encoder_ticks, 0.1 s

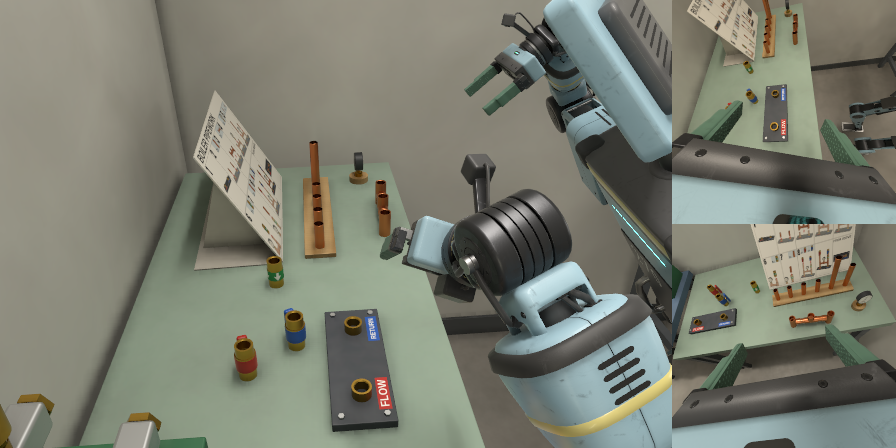R joints 7 79 90 140 -77 98 37, 336 -397 320, 75 8 -65, 10 -99 -1, 110. L joints 111 45 -36 102 110 -89 136, 514 168 310, 15 -75 -64, -94 10 -33, 110. Torso joints 303. Base. Camera 620 707 698, 2 -86 -52, -100 0 -3
2132,2946,3073,3643,1172,3167,2470,110,3313,2565,1633,3207,3298,1039,3595,110,303,0,0,2048

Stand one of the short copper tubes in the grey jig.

2162,2936,3030,3633,1157,3159,2467,110,3312,2565,1633,3207,3297,1039,3594,110,303,0,0,2048
